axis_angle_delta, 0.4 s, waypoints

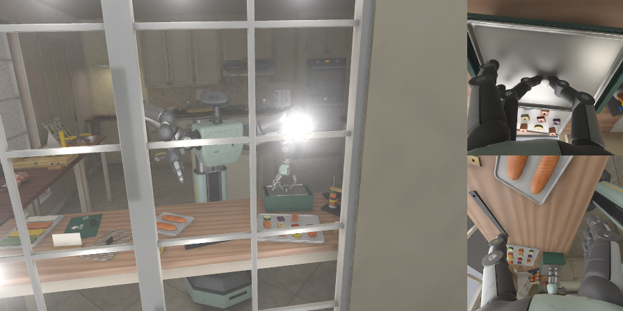R 404 -379 256, 6 22 -97, -97 24 0, 126, tips 0 -75 145, 23 74 147, 0 74 147, -23 74 147. L 537 194 107, -1 -2 -100, 45 89 -2, 9, tips 0 15 144, 23 -79 145, 0 -12 146, -23 -78 145. Base. Camera 1885 -818 784, -86 43 -28, 46 89 -3

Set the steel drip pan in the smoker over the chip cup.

right position: 0.1 -0.1 -0.1; rotation: 0.75 0.64 -0.13 0.1
left position: 0.1 0.0 -4.5; rotation: -0.60 0.79 -0.17 0.1; gripper: 0.0; thumb: 0.0 -2.1 -1.1; index: 0.0 -0.1 0.0; middle: 0.0 3.3 -1.9; ring: 0.0 -0.1 0.0
